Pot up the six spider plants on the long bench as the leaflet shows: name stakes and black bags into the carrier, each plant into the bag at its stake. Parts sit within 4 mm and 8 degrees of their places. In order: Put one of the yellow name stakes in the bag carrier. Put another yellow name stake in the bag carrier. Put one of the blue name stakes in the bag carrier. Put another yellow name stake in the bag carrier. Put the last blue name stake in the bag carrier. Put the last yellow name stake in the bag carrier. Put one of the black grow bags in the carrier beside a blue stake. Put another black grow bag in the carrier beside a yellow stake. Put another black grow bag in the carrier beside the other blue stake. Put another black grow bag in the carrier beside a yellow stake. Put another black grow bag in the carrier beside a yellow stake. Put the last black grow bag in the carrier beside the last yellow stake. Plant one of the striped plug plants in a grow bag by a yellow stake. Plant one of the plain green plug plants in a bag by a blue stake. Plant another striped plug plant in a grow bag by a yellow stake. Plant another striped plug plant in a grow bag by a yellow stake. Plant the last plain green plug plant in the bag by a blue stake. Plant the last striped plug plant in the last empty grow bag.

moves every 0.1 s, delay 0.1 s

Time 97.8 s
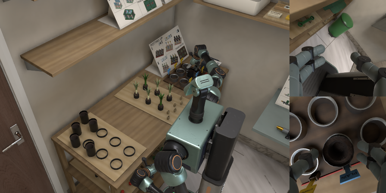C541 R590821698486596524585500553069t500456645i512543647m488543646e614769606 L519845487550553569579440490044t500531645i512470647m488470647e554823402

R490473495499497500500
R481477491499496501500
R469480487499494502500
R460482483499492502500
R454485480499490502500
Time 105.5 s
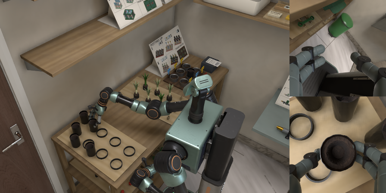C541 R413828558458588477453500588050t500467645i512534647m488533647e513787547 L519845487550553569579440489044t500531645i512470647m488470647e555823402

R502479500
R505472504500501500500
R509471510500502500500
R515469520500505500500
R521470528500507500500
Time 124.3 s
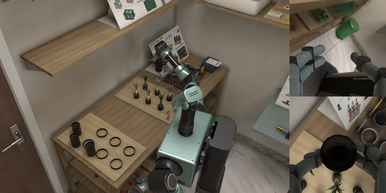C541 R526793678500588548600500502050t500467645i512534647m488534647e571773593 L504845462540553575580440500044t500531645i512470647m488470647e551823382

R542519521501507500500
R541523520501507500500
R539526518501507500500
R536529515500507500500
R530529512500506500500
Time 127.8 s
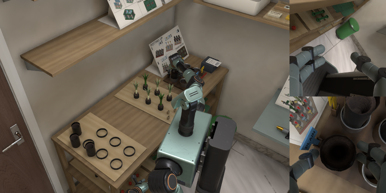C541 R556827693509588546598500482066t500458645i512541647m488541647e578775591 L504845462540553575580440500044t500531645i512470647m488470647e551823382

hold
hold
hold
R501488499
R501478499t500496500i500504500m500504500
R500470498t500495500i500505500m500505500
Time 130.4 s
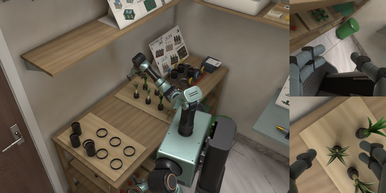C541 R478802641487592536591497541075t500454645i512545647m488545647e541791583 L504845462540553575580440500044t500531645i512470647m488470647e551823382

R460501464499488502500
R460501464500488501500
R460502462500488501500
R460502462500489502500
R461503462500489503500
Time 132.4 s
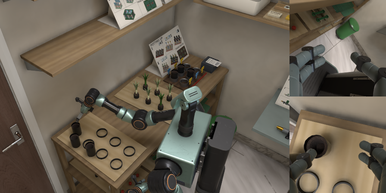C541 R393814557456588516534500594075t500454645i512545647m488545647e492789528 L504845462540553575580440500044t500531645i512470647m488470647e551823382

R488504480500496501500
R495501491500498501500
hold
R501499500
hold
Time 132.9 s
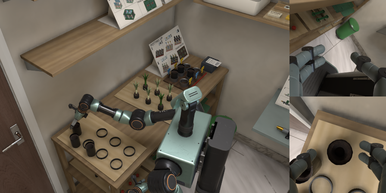C541 R387816548454588513528500596075t500454645i512545647m488545647e490785524 L504845462540553575580440500044t500531645i512470647m488470647e551823382

R501500500t500504500i500496500m500496500
R502506501i500497500m500497500
R502513503i500497500m500497500
R502517502t500505500i500496500m500496500
R501518501t500510499i500492499m500492499
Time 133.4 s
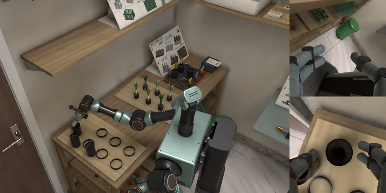C541 R387820548454588513528500596069t500457645i512543647m488543647e490786524 L504845462540553575580440500044t500531645i512470647m488470647e551823382

R501517500t500505500i500495500m500495500
R501514500t500505500i500495500m500495500
R502508500t500504500i500495500m500495500
Rt500505500i500495500m500495500
Rt500501500i500499500m500499500
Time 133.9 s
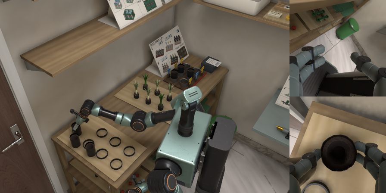C541 R387828548454588513528500596053t500465645i512535646m488535646e491788524 L504845462540553575580440500044t500531645i512470647m488470647e551823382

Rt500507499i500496500m500496500
Rt500513497i500491498m500491498
Rt500518496i500487498m500487498
Rt500516496
Rt500517496i500487498m500486498
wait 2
R501500501
hold
R502500501
hold
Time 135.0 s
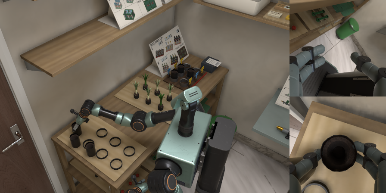C541 R387828548454588513528500596050t500467645i512533646m488534647e491788524 L504845462540553575580440500044t500531645i512470647m488470647e551823382

R501500500499500500500
R501500500
R501495500
R501487500
R502477502
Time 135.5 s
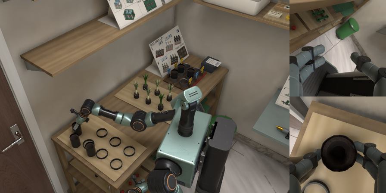C541 R387827548454588513528501596050t500467645i512533647m488534647e491788525 L504845462540553575580440500044t500531645i512470647m488470647e551823382

R504470504
R508466511
R514466520500501500500
R520468528500502500500
R523470532500503500500
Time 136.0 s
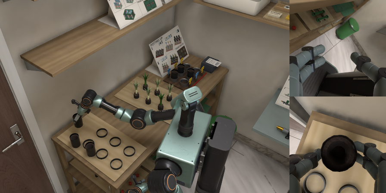C541 R391811555454588513528501596050t500467645i512533647m488534647e491787527 L504845462540553575580440500044t500531645i512470647m488470647e551823382

R526474535
R527477536500502500500
R528478539500503500500
R527481538500503500500
R528482538500503500500
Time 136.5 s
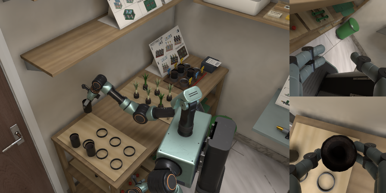C541 R406798575454587515533501594050t500467645i512533647m488534647e495789539 L504845462540553575580440500044t500531645i512470647m488470647e551823382

R530484538500503500500
R531485539500503500500
R531486538500504499500
R532487539500504499500
R532489538500503500500
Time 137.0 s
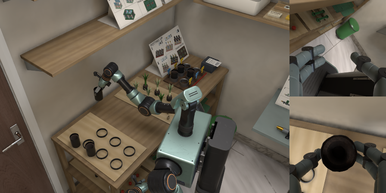C541 R422790597456588518539501592050t500467645i512533647m488534647e503788555 L504845462540553575580440500044t500531645i512470647m488470647e551823382

R532492536500503500500
R530493534500503500500
R525494528500503500500
R519496520
R512497512501501500500
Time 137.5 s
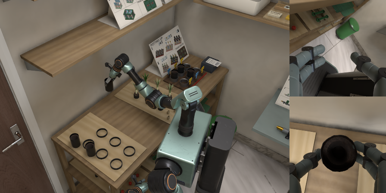C541 R437787615456588520544501590050t500467645i512533647m488534647e514786569 L504845462540553575580440500044t500531645i512470647m488470647e551823382

hold
hold
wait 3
R501498498
hold
hold
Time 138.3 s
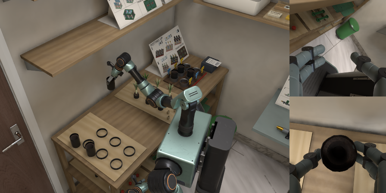C541 R439787617457588521545501590050t500467645i512533647m488534647e516786571 L504845462540553575580440500044t500531645i512470647m488470647e551823382

hold
B499498500
B495492500
B489484500
B483475500
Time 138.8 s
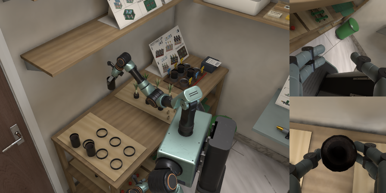C541 R441787618457588521545500590050t500467645i512533647m488534647e517786572 L505845463540553575580439500044t500531645i512470647m488470647e552823383

B478467500
B474460500
B470455499
B467451499
B465447500
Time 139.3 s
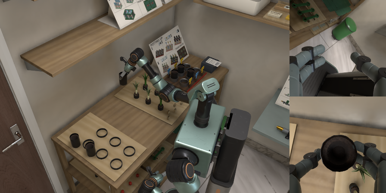C541 R462787632457588521545500589050t500467645i512533647m488534647e536786585 L527845477540553575580440500044t500531645i512470647m488470647e571823395

B464445500
B464445500
B463444500
B465447500
B468452499
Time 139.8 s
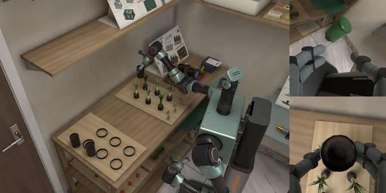C541 R493787653457588521545501589050t500467645i512533647m488534647e567786605 L557845498540553575580440500044t500531645i512470647m488470647e601823416

B470456499
B474461500
B479467500
B483474500
B489483500
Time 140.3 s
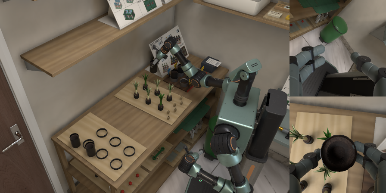C541 R515787668457588521545501589050t500467645i512533647m488534647e590786620 L579845512540553575580440500044t500531645i512470647m488470647e624823431

B495492500
hold
hold
hold
hold
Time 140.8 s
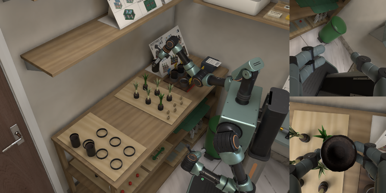C541 R518787669457588521545500589050t500467645i512533647m488534647e594786623 L582845514540553575580440500044t500531645i512470647m488470647e629823434

hold
hold
hold
R502498500
R507498506
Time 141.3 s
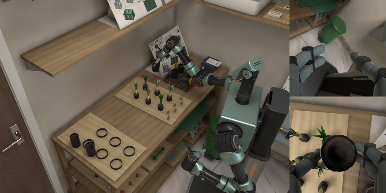C541 R518787669457588521545501589050t500467645i512533647m488534647e595786624 L582845514540553575580440500044t500531645i512470647m488470647e629823434

R515497514500501500500
R524498524500502500500
R531498532500503500500
R535499535500503500500
R538500537500503500500
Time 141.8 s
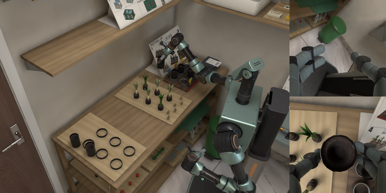C541 R530786682458588523548501588050t500467645i512533647m488534647e603785630 L582845514540553575580440500044t500531645i512470647m488470647e629823434

R537502536500503500500
R538504536501503500500
R538506536501503500500
R538508534500503500500
R537510533500503500500
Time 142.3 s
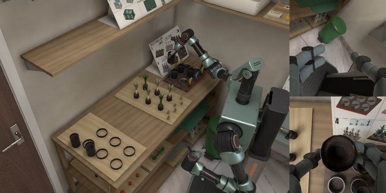C541 R551790703459588525553500585050t500467645i512533647m488534647e620781640 L582845514540553575580440500044t500531645i512470647m488470647e629823434

R538512533501503500500
R538515531501503500500
R538519529501503500500
R537524528500504500500
R535527525500504500500
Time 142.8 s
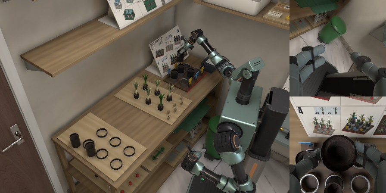C541 R571799721460588528557500582050t500467645i512533647m488534647e636778644 L582845514540553575580440500044t500531645i512470647m488470647e629823434

R532530521501503500500
R528531517501503500500
R521524511
R513516505500501500500
R506508501
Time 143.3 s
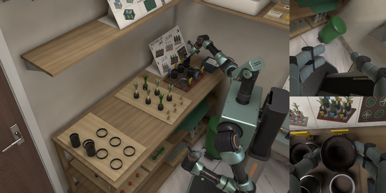C541 R586815731462588530561500579050t500467645i512533647m488534647e644778644 L582845514540553575580440500044t500531645i512470647m488470647e629823434

R502501499
hold
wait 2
R500504499501500499500
R499510499501500498500
R499514498
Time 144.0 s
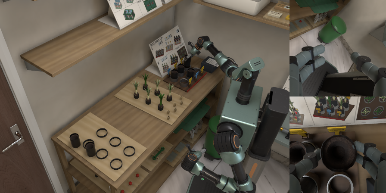C541 R587818731463588530562499579050t500467645i512533647m488534647e645779644 L582845514540553575580440500044t500531645i512470647m488470647e629823434

R500515498
R501515498
R501512499t500512498i500490498m500489498
R501506499t500504499i500497499m500496499
Rt500499500i500501500m500501500
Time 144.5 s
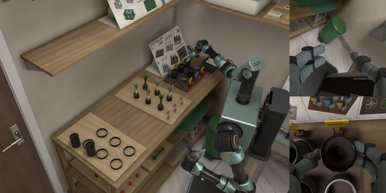C541 R587826731464588530562499579050t500467645i512533647m488534647e644782643 L582845514540553575580440500044t500531645i512470647m488470647e629823434

R500498498t500498500i500502500m500502500
Rt500497500i500503500m500503500
Rt500496500i500504500m500504500
Rt500494500i500506500m500506500
Ri500504500m500504500
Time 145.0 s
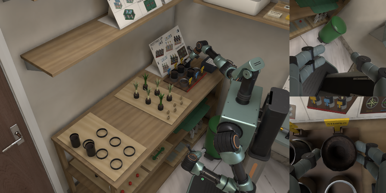C541 R587827731464588530562498579058t500462645i512537647m488537647e644782643 L582845514540553575580440500044t500531645i512470647m488470647e629823434

hold
hold
hold
hold
R501489499
R501477499t500496500i500504500m500504500
